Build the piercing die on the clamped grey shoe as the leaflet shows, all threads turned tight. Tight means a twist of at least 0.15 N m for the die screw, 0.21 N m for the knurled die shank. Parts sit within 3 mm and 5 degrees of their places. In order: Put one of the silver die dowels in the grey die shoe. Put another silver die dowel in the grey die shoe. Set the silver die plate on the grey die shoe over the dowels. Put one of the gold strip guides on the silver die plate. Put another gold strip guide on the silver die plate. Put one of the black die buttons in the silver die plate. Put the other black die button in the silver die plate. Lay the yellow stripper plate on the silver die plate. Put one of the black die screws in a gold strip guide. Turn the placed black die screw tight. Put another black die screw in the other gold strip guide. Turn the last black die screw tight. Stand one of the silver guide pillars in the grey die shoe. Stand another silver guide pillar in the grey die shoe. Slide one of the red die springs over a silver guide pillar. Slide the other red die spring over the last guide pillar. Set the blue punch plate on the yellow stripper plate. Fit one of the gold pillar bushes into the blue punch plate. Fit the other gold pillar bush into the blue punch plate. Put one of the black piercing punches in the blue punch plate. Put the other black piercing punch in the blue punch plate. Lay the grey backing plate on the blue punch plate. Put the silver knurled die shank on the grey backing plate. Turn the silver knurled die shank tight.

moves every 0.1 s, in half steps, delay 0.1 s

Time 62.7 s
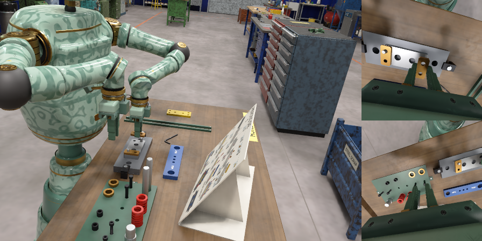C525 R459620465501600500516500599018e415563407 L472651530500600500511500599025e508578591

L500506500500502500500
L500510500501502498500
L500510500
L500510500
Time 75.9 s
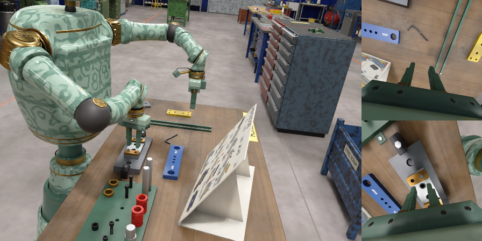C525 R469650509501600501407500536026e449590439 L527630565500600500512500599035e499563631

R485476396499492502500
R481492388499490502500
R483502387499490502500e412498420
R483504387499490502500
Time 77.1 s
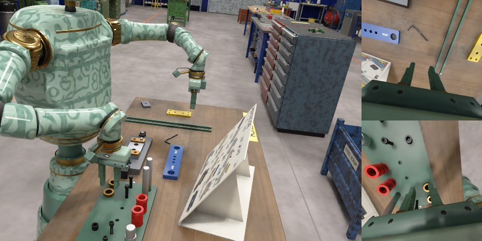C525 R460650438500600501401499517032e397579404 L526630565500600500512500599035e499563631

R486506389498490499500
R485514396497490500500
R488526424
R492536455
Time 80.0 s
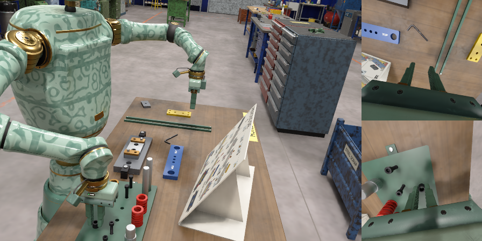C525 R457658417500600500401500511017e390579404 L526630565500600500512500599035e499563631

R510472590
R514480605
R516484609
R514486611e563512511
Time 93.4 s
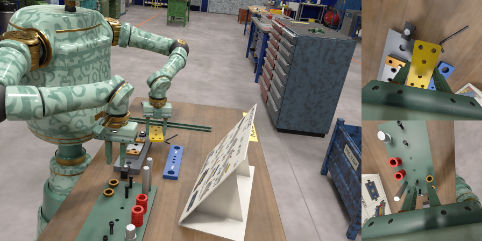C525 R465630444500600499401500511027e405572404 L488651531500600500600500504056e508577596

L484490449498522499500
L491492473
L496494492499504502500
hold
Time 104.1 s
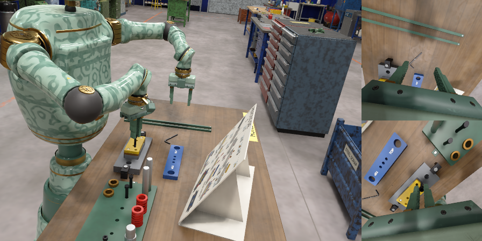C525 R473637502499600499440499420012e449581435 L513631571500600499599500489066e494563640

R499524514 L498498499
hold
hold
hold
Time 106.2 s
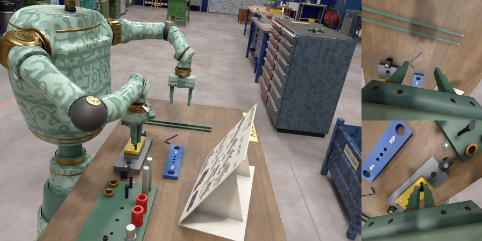C525 R472646506501600500442501419012e448590437 L512631571500600499599500489066e494563640

R500510500
R498510499
R498510499
R498510499
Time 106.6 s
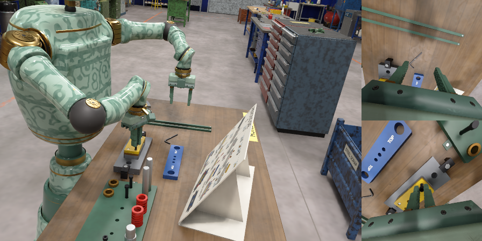C525 R472649506501600500442501419012e447591437 L512631571500600499599500489066e494563640

R499510502
R499510502
R500510500
R498510499
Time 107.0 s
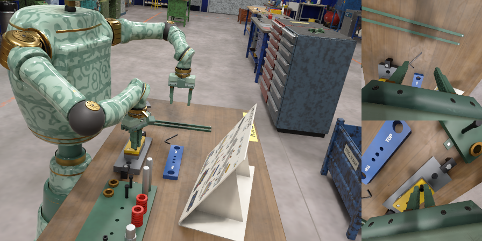C525 R472651506501600500442501419012e447593438 L512631571500600499599500489066e494563640

R498510499
R500510500
R500500500
hold
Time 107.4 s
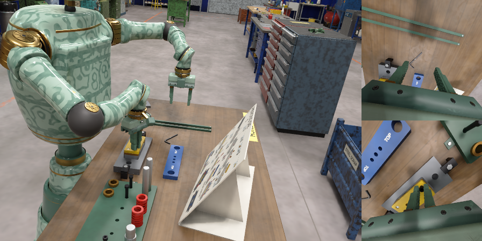C525 R472652506501600500442501419012e447593438 L512630571500600499599500489066e494563640

hold
hold
hold
hold
R500500500500546500500
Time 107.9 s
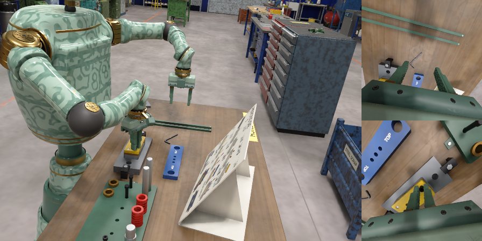C525 R472652506501600500442501419012e447593438 L512631571500600499599500489066e494563640

R500500500500592500500
R500500500501610498500e504490498
R500500500501612498500
R500500500501612498500
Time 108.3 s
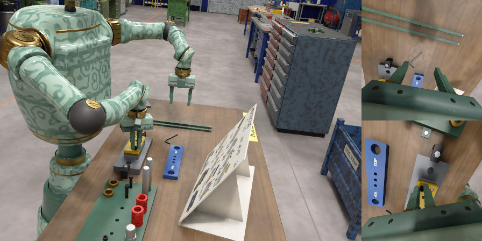C525 R472652506501600501402501480012e448590437 L512631571500600499599500489066e494563640

R502500501500612500500e504490501
R502500501500612500500
R502500501501612498500
R503500500501612498500e504490498
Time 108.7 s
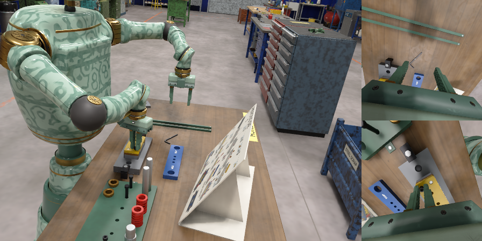C525 R472652506501600501419500559012e449588437 L512630571500600499599500489066e494563640

R503500500500612497500
R503500500500612497500
R504500501500612497500e503492502
R504500501501612498500
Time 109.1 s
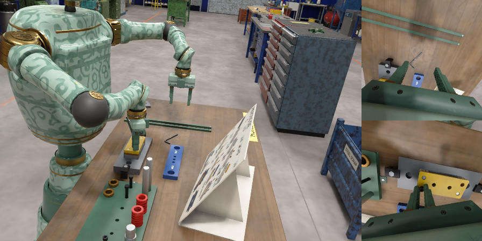C525 R472652506501600500488500599012e450585437 L512630571500600499599500489066e494563640

R504500498501612498500
R504500498500612497500
R504500498500604497500e504492501
R504500498500566497500
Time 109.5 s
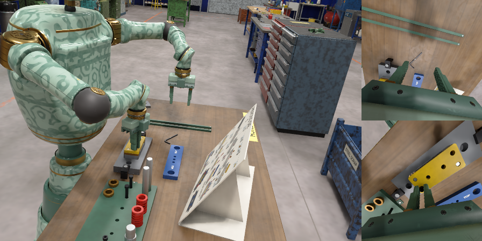C525 R472652506501600500557499582012e451583438 L512631571500600499599500489066e494563640

hold
R504500498500504497500
hold
hold
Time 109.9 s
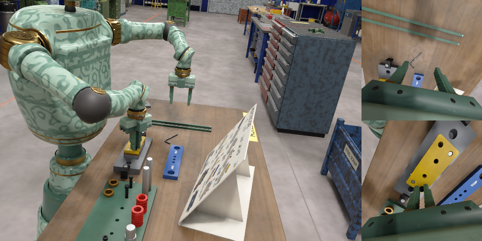C525 R472652506501600500572499569012e451583438 L512630571500600499599500489066e494563640

R504496498500498500510
R504494498500492500500
R504494498500454500500
R498498499500412500500
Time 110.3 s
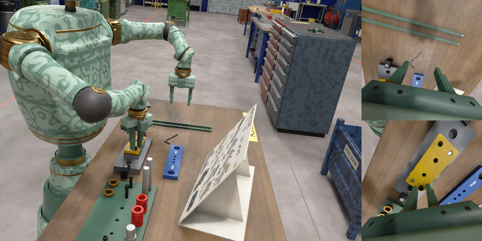C525 R472651506501600500562499578022e451582437 L513631571500600499599500489066e494563640

R497498500500394500500
R497500500500390500500
R500500500500390500500e491518498
R500500500500390500500
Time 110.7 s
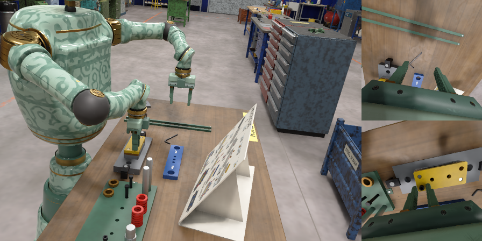C525 R472651506501600501487499599022e450585437 L513631571500600499599500489066e494563640

R498500499500390500500
R500500500500390500500
R500500500499390502500
R499500502499390502500e496516502
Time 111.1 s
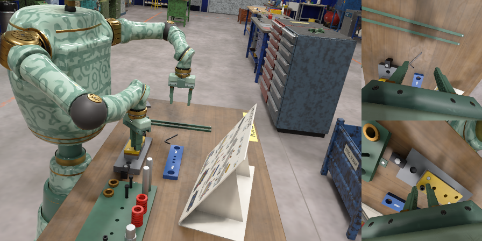C525 R472651506500600501419500558022e449588437 L512631571500600499599500489066e494563640

R499498502500390500500
R497498500500390500500
R498500499500390500500
R500500500500390500500
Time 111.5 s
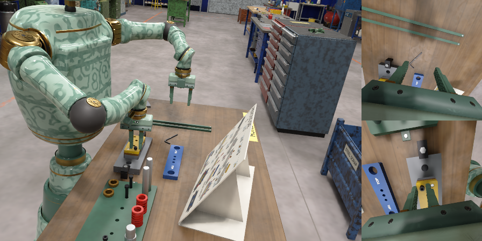C525 R472651506500600501402500481022e448591437 L512630571500600499599500489066e494563640

R500500500500390500500
R500500500500390500500e492518501
R500500500500392500500
R498500499500392500500
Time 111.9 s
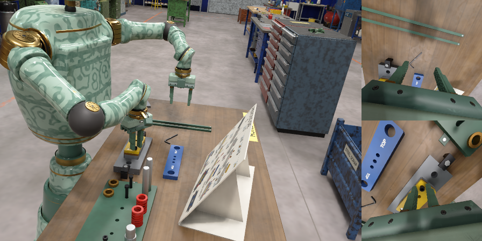C525 R472651506500600500446500416022e446594438 L512631571500600499599500489066e494563640

R498498499500390500500
R497498500500396500500
R499500502500436500500
R500500500500476500500
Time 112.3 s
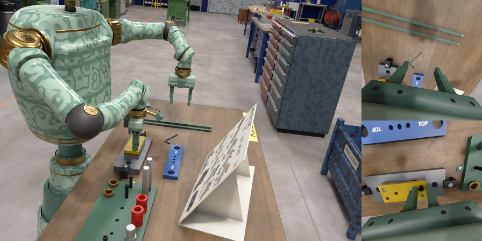C525 R472651506500600500512500401022e446595438 L512631571500600499599500489066e494563640

hold
R500500500500500500478
hold
hold
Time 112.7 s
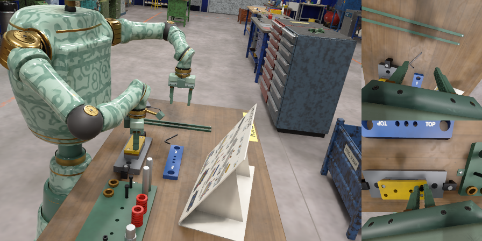C525 R472651506500600500514500401012e446596438 L512631571500600499599500489066e494563640

hold
R498500499500508500500e496506499
R498500499500546500500e498500499
R498500499500588500500
R498500499500608500500
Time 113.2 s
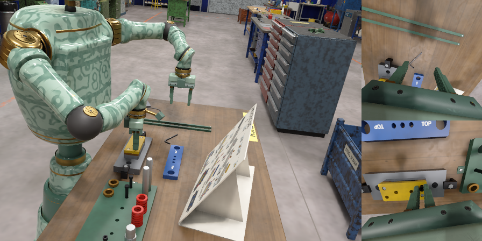C525 R472651506500600501491501400012e446595438 L512631571500600499599500489066e494563640

R498500499498610499500e505490497
R498500499498610499500
R500498500500610500500
R500498500500610500500e504488498
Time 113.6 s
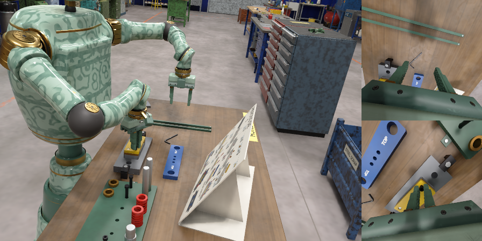C525 R472651506500600501421501439012e447592437 L513631571500600499599500489066e494563640

R500498500498610499500
R500498500498610499500
R500498500500610500500
R500498500501610498500e502490497
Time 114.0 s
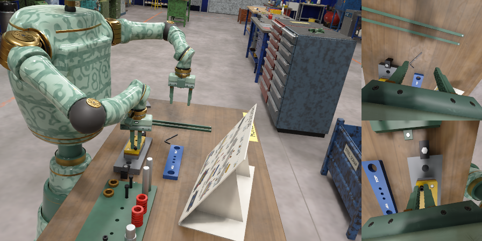C525 R472651506500600501401500516012e448589437 L512631571500600499599500489066e494563640

R502498501500610497500
R503498500500612500500
R503498500500612500500e504488501
R503498500498610499500
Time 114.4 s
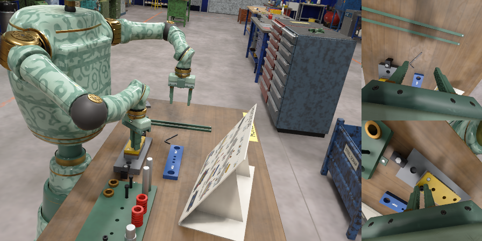C525 R472652506500600501444499583012e449586437 L512630571500600499599500489066e494563640

R503498500500610497500
R501498498501612498500e503490500
R501498498501610498500
R501498498500610500500
